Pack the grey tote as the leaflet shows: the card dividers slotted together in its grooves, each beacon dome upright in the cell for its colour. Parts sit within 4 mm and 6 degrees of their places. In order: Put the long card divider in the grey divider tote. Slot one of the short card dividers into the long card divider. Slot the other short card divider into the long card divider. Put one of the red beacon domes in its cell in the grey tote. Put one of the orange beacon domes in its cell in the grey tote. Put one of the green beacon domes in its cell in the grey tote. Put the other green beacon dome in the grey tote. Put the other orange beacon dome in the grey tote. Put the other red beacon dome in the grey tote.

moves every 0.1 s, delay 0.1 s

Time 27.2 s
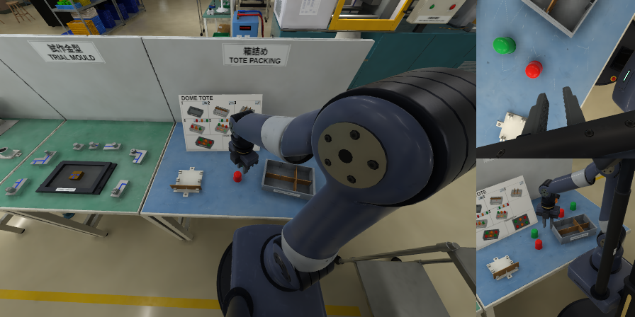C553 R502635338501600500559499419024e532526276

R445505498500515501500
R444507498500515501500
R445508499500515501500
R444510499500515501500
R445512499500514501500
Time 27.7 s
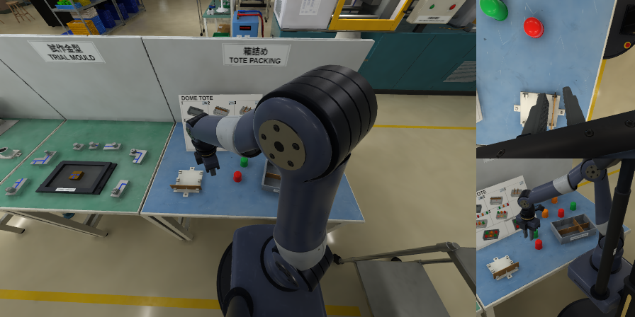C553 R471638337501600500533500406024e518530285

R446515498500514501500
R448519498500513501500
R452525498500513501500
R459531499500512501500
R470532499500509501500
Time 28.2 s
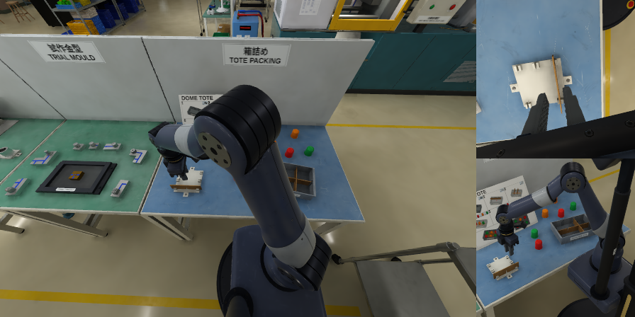C553 R443647337501600500508500400024e498541293

R483529499500507501500
R494520499500505501500
R499509500
hold
hold
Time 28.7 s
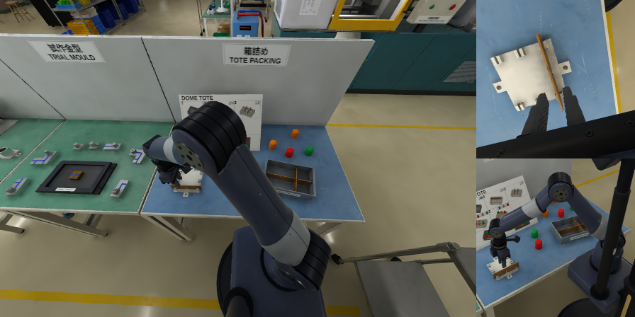C553 R434660336500600500496500400024e489549297

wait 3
R502499499
hold
R501499499
hold
hold
R498503502
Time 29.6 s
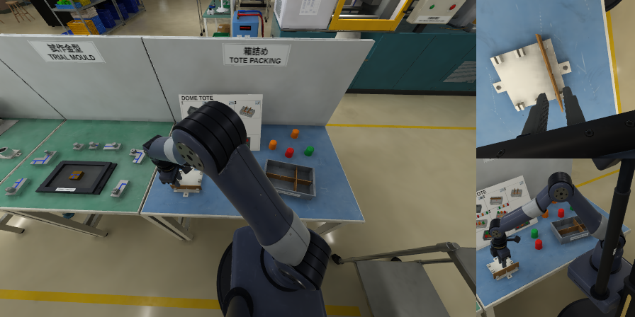C553 R434660336500600500496500400024e489548297

R496508504
R497513503
R499516501
R501519499
R501519499500500500489
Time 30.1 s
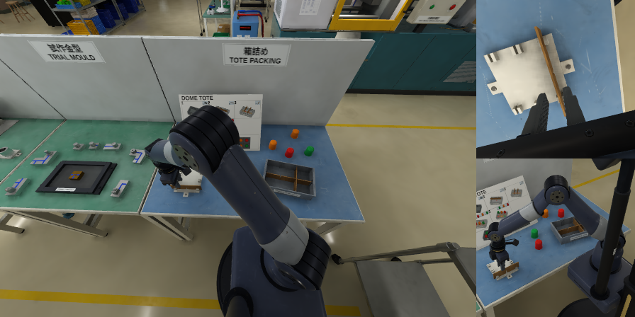C553 R433666338500600500496500400024e486552299

R501516500
R501511500
R501505499
hold
hold
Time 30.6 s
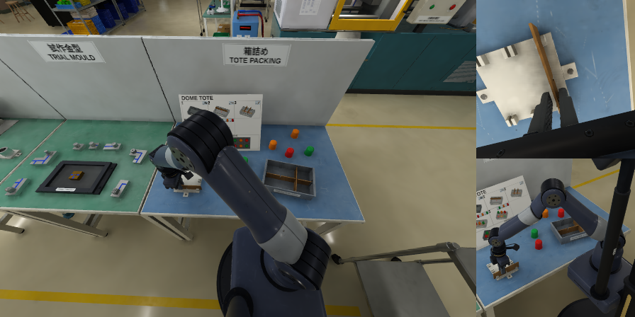C553 R433673337500600500496500400013e483556301

R501499500501500501487
hold
R501499500500500500500
hold
hold
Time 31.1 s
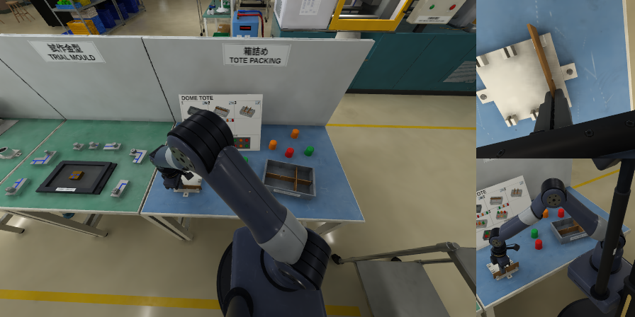C553 R433673337500600500496500400002e484555301

hold
R500487501
R503474501500498500500
R514468501501494500500
R527469501500490500500
R540476501500487500500
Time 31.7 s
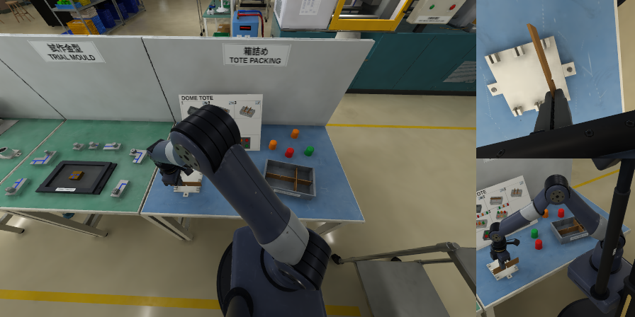C553 R435664338500600500500500400002e488550298

R550483502500485500500
R554489502500483500500
R555492503500482499500
R555495503500482499500
R554496502500482500500
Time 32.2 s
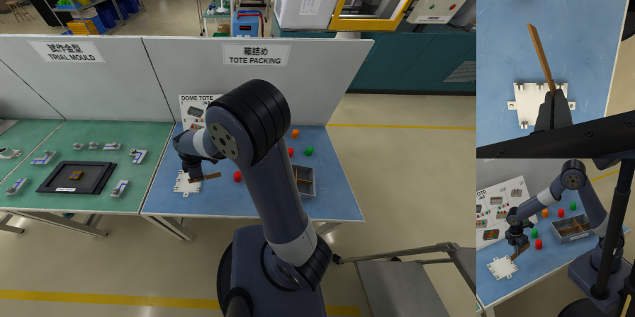C553 R461655339499600500529500404002e505538295

R555497502500481500500
R554498503500481499500
R553499503500481499500
R553499503500481499500
R553498502501481499500
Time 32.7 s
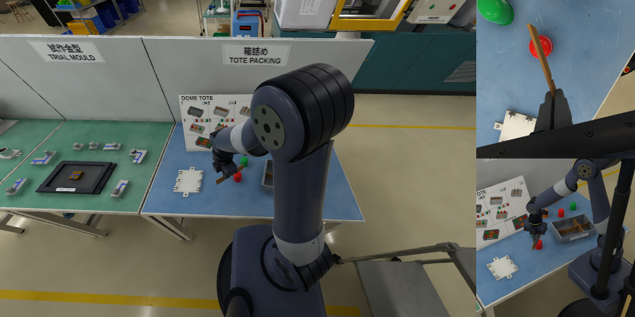C553 R490654341499600500561500420002e520532292

R554499502501481499500
R554500503500482500500
R555500503500482500500
R555500503500482499500
R555500503500482499500
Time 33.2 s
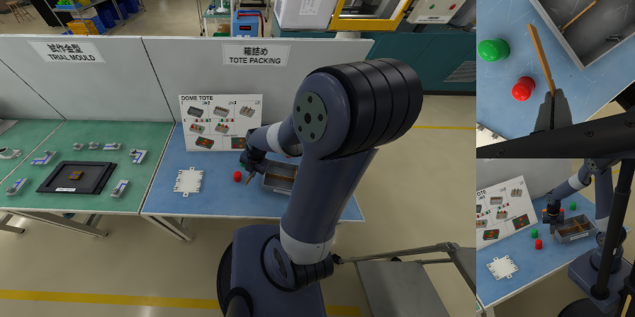C553 R519654342499600500584501446002e532529289

R555501504500483499500
R553502504500485499500
R543503503500488499500
R532503502500492499500
R517502502501496499500
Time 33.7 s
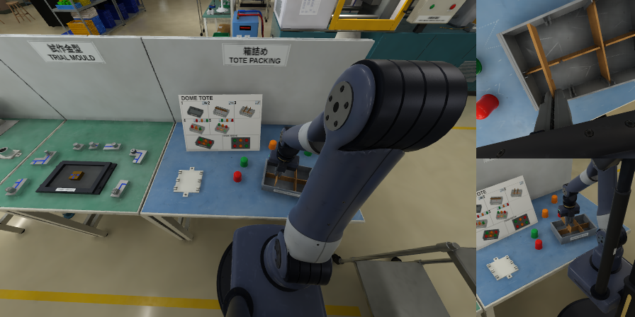C553 R546655343499600499596501473002e542529291

R506501501
hold
hold
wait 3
R499500501
hold
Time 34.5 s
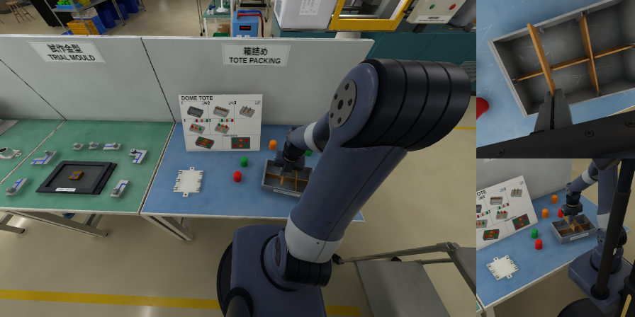C553 R551655344500600500597500476002e543530291

hold
R501499499
R501500499499500500500
R501505500497499501500
R501510501495499501500
R501510500496500501500
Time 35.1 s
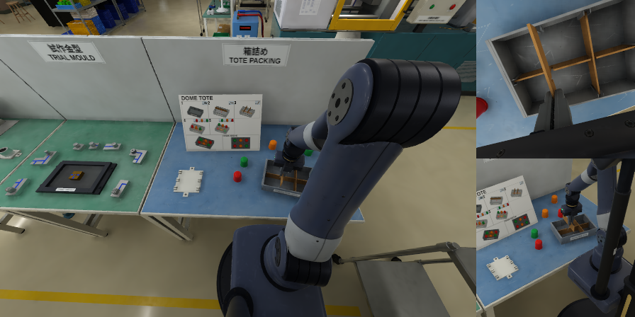C553 R551657344499600497597500477002e544530293

R501508500
R501505501
R501503502
R501503502502500499500
R500506500503500499500
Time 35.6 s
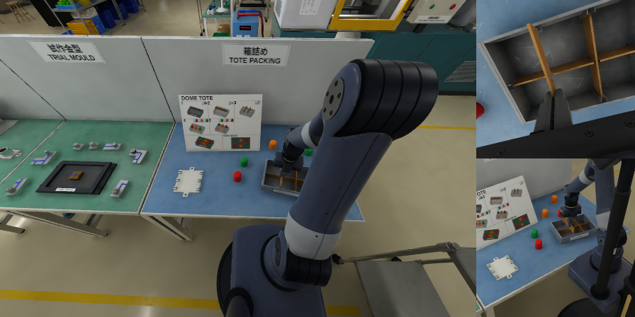C553 R551660345498600495597500477002e545533299

R500509498503500499500
R500513498503500499500
R500517499
R500520499501500500500
R500518499
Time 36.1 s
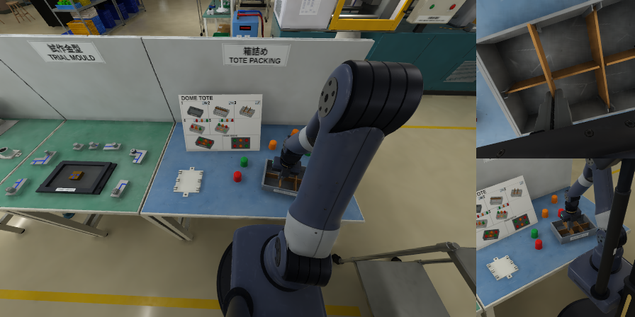C553 R551668344500600499597500477002e545534302

R500514499
R500508500
hold
hold
hold
R501500500501500500512
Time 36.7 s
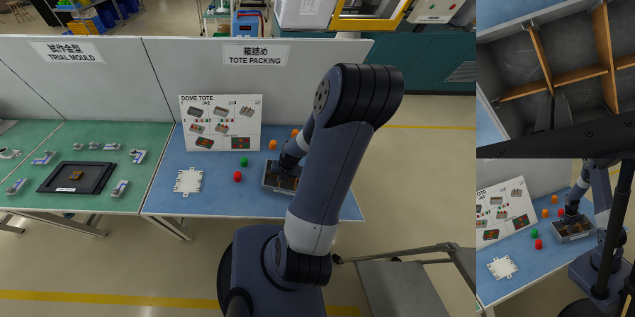C553 R551673344500600499597500477002e546538308

hold
hold
R500500499
R500494499
R500484499
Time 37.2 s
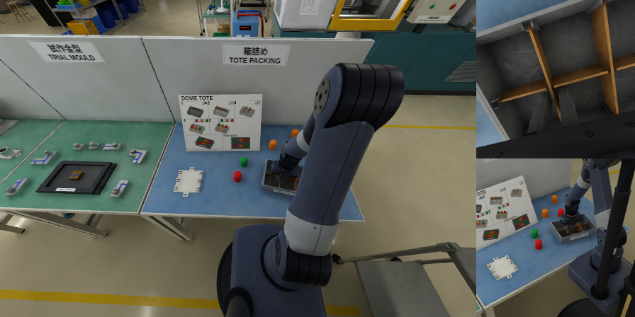C553 R551673344500600500597500477014e546537308

R499476499500499500500
R498472500
R491474500500497500540
R478481500500493500540
R466488499499490500540
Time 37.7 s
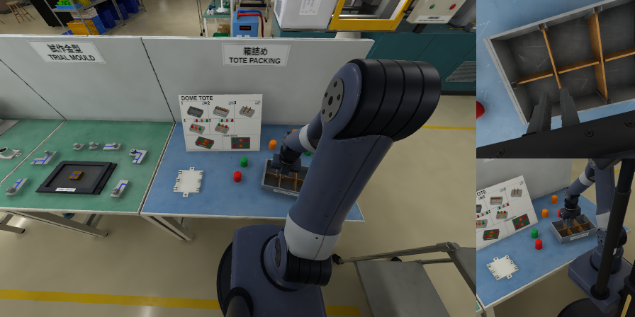C553 R548660345500600500598500480020e543532297

R457493498499487501536
R452496498500485501500
R451499498500485500500
R452500498500485500500
R451501499500485501500
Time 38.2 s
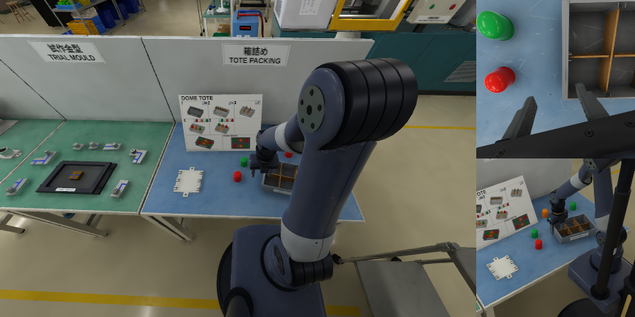C553 R523657344501600500600499506060e534530294

R453501501500486501500
R457502506500487501500
R469503512500489501500
R483504517500493501500
R493503515500496501500
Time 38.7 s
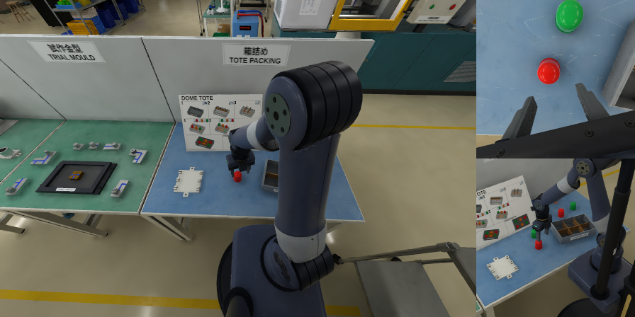C553 R502658347501600500596499529060e524533297

R499501507
hold
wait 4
R501499499
hold
hold
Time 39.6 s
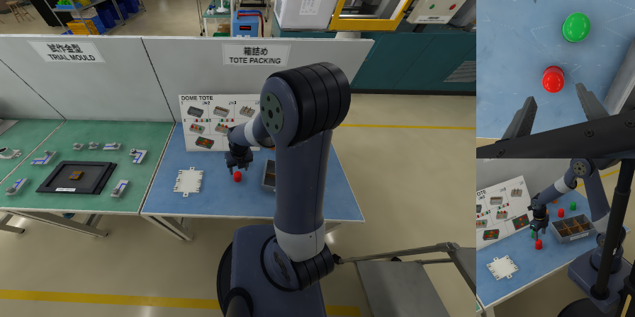C553 R501659350500600500595500531060e522535300

hold
R499509500
R497518501
R497523501
R499523500500500500492
R501519499
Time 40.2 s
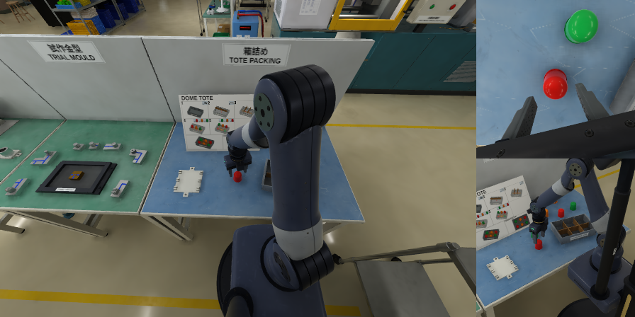C553 R500666351500600500595500531060e520538305

R501512499
R501506499
hold
hold
R501499500500500500460
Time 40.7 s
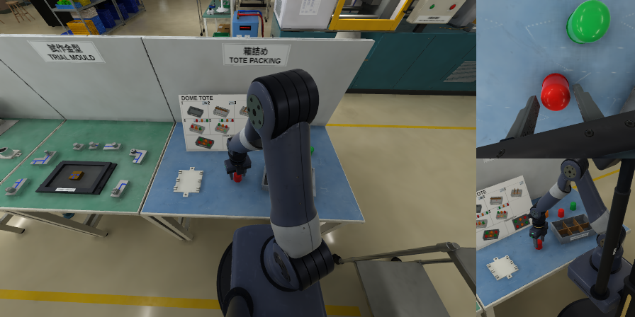C553 R500672351500600499595500531052e518541309

R501499500500500500460
R501499500500500500460
R501499499500500500460
R501499499500500500490
R500500499500500500490
R500500500500500500490
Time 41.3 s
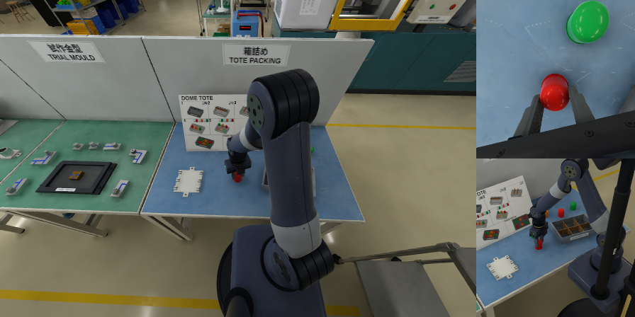C553 R500672351500600499595500531038e518541309

hold
hold
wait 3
R501488499
R503475499500499501500
R509465498501498501500
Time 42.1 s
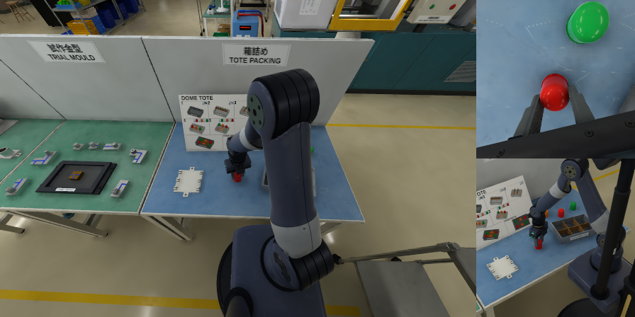C553 R500670351500600499595500531038e519540308

R518462496500498500500
R531467493500498500500
R542477491500497500500
R547487490500497499500
R549494490500497499500
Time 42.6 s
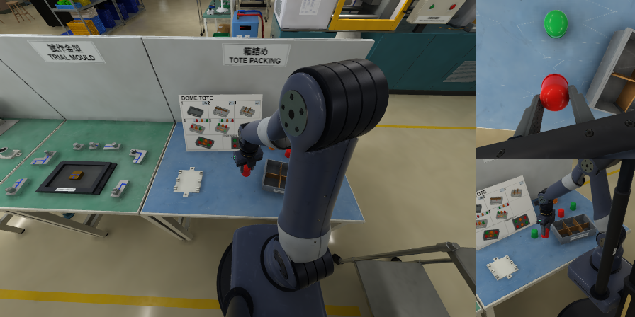C553 R513653348499600500594501535038e529531294

R550498490500497499500
R548501490500497499500
R539503492
R528505494500499499500
R514503497
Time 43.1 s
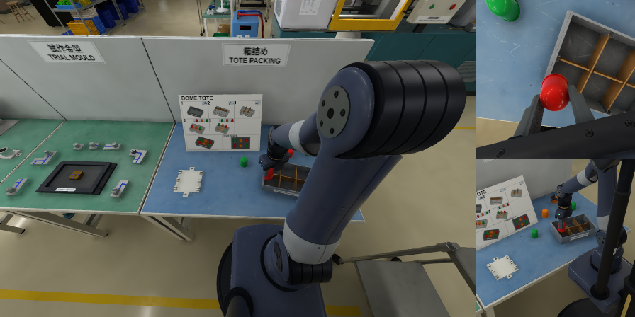C553 R537652343500600500592500540038e538528288

hold
R501500500500500500500
hold
hold
hold
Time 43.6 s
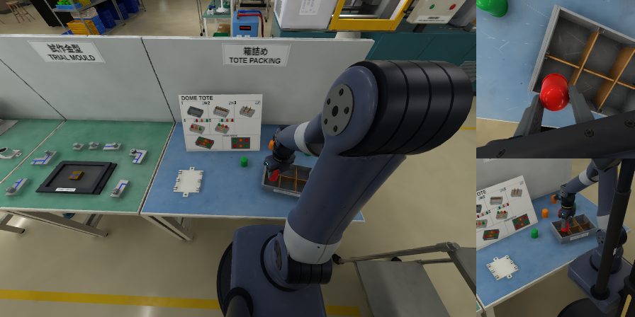C553 R541653342500600500592500540038e540528288

hold
R501509499
R502519499
R502527500
R502530500
R501526499
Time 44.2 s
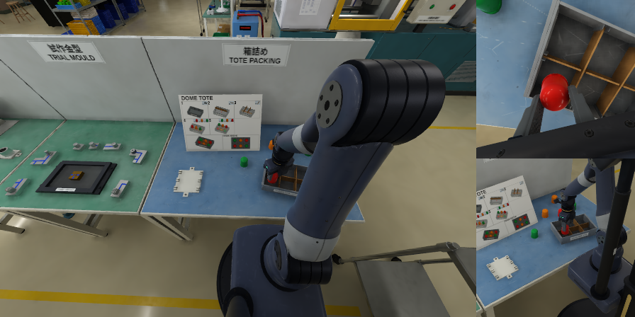C553 R541660342500600500592500540038e540531295

R500519499
R500512499
R501508500
hold
R500501500
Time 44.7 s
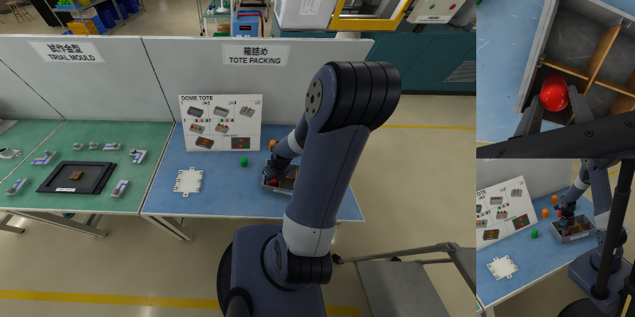C553 R542670342500600500592500540038e540535305

hold
hold
R501499499500500500510
R501499499500500500507
hold
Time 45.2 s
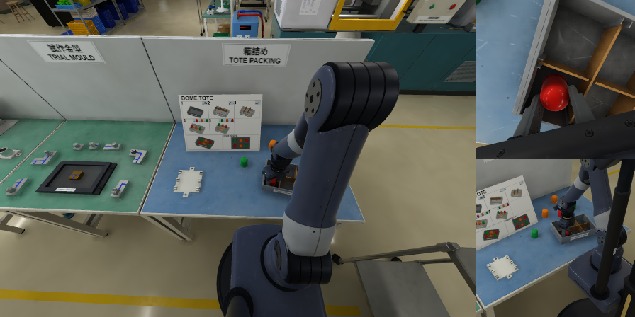C553 R542671342500600500592500540043e540535305

R500500500
R500498500
R500487500
R500474500
R501462504
R502456511500501500515
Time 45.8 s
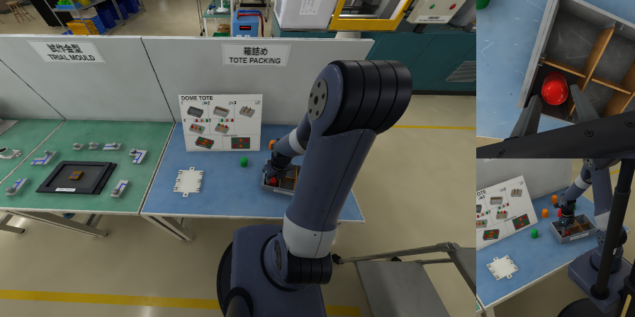C553 R541665342500600500592500540045e540533299

R505460526500502500500
R507470540500502500500
R508482550499502500500
R509490553500502500500
R509497555500502500500
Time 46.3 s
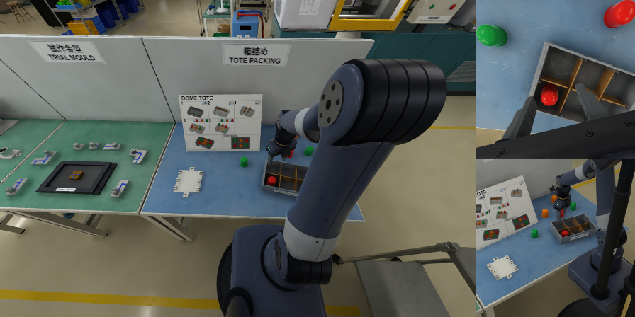C553 R544647359500600500593500538060e541531296

R509501556500502500500
R509505554500502500500
R509509554501502500500
R509516551501502500500
R508521545501502500500
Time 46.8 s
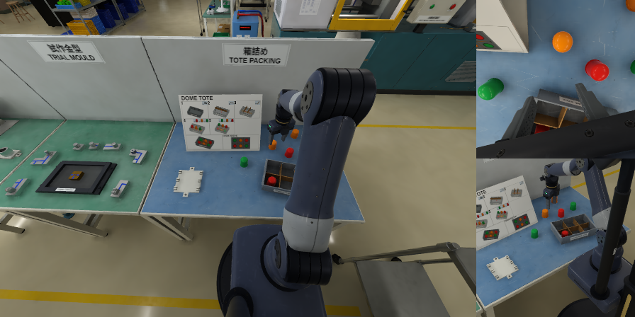C553 R549648389500600499594500534060e543544317

R505523530501502500500
R502522515
R501513504
R501504500
hold
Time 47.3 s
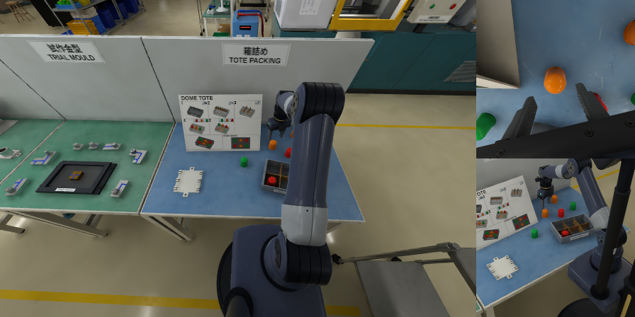C554 R552659403500600499595500532060e545556330

hold
R499509499
R499518498
R499523498
R500522498500500500492
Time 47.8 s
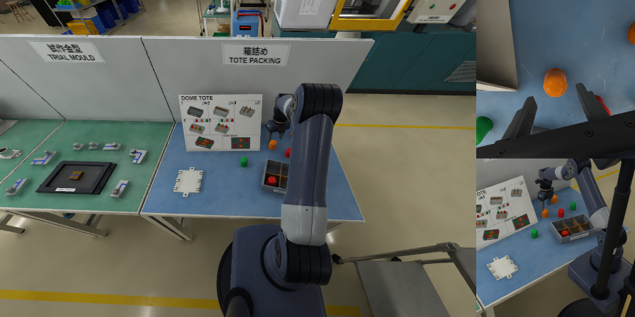C553 R551663403500600500595500532060e545558331

R500518499
R500513499
R500506499
hold
hold
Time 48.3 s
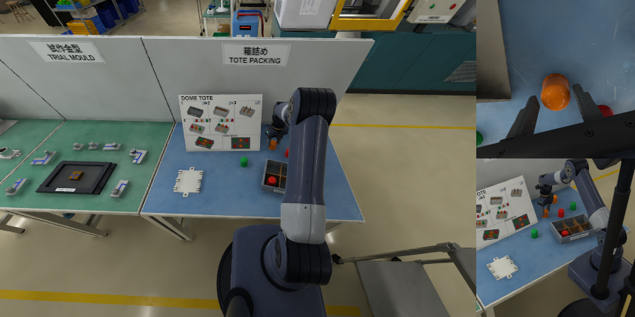C554 R551672402500600499595500532052e545562335

R500499499500500500460
R500499499500500500460
R501499499500500500460
R501499499500500500460
hold
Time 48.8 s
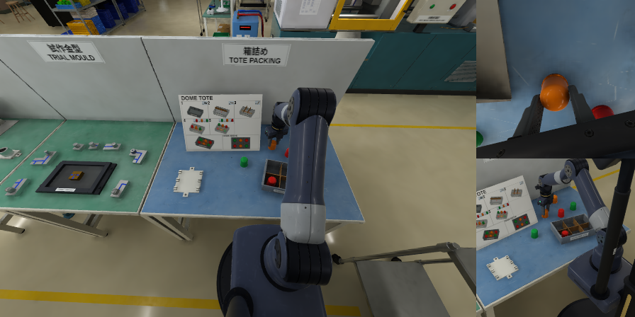C553 R551672402500600499595500532039e545562335

hold
hold
hold
R499499499
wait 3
R501487499
R501475496
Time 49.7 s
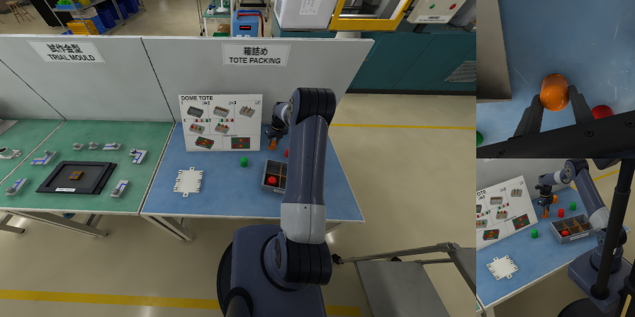C553 R551672402500600499595500532039e545562335

R502466488
R503464478500499500500
R505469465500498500500
R506479456500498500500
R507486451500498500500
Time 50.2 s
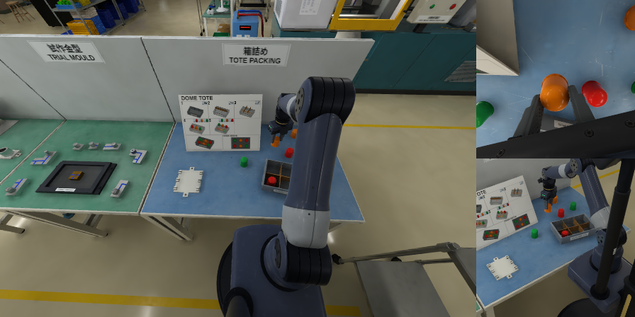C553 R552656393500600500594500533039e545549323

R507491449499498500500
R507495448499498500500
R507497449500498500500
R507498449500498500500
R507499449499498500500
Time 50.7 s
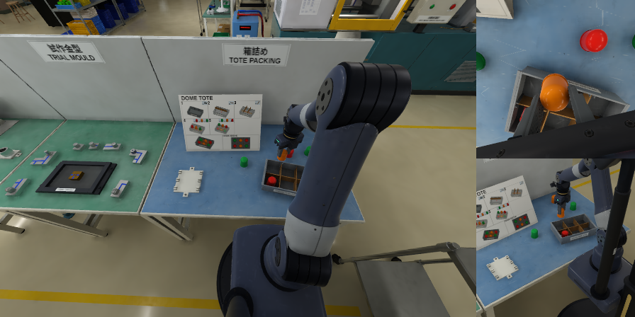C553 R556652366500600500593500537039e546535304

R506500450499498500500
R506502453500498500500
R505503461
R504503472
R502502486
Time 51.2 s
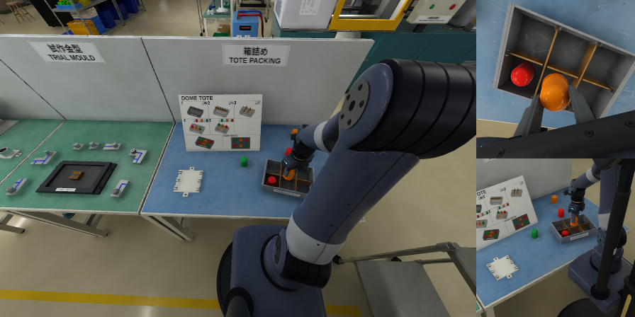C553 R559652341500600500592500540039e545528288

R501501495
hold
hold
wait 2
R501500501
hold
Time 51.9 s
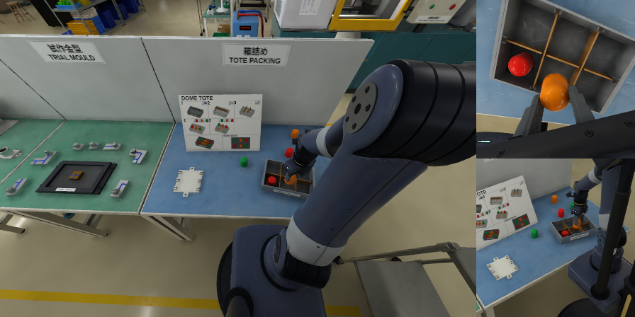C553 R559653337500600500592500540039e545528286

hold
hold
R501509499
R501519499
R501527499
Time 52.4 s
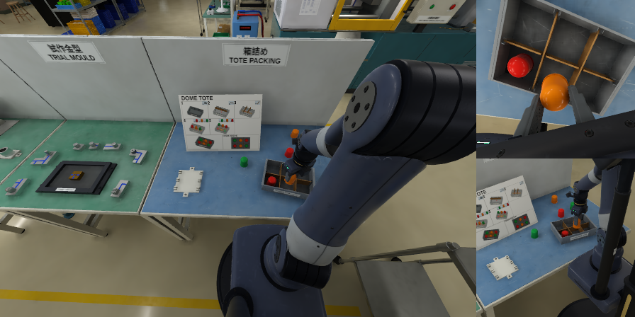C553 R560654338500600500592500540039e546528288

R501530500
R501526500
R500519500
R500512499
R500508499
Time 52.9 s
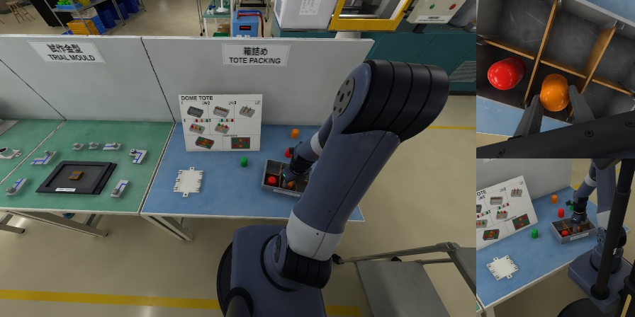C553 R560668338500600500592500540039e549534300

hold
R500501500
hold
hold
R500499499500500500510
R500499499500500500507
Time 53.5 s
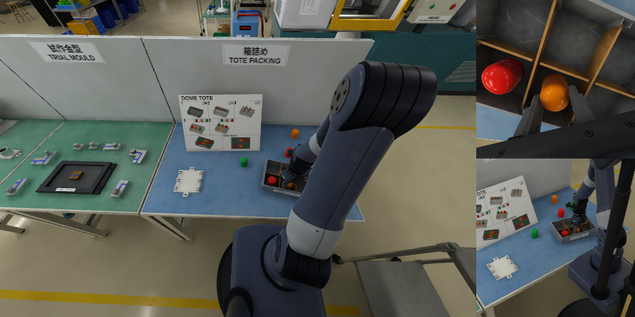C553 R560671338500600500592500540039e550535303

hold
hold
R501498500
R501489500
R500477500
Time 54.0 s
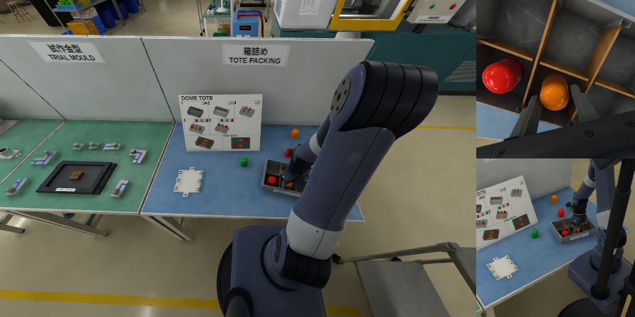C553 R560670338500600500592500540046e550535302

R502465502
R506458507500500500514
R514461518500501500500
R522468529500502500500
R528479537
